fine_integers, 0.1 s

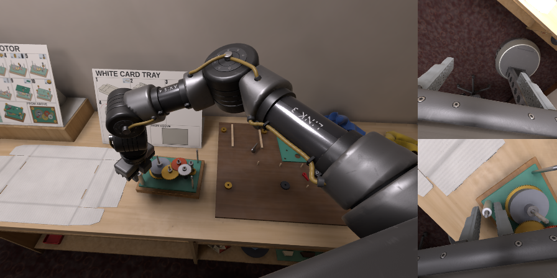R 524 93 93, 15 15 -98, 69 -73 0, 24. L 295 459 312, 0 0 -100, 0 -100 0, 110. Base. Head -17 48. Camera 125 -23 653, 64 -19 -75, -29 -96 0
52371,9271,9272,-28302,-11287,-2956,2410,29497,45866,31158,31413,6,3,11000,0,0,0,-2945,8420

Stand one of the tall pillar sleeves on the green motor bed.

52400,9308,9317,-28322,-11281,-2923,3038,29528,45878,31153,31414,5,1,11000,-1,0,3,-2955,8423
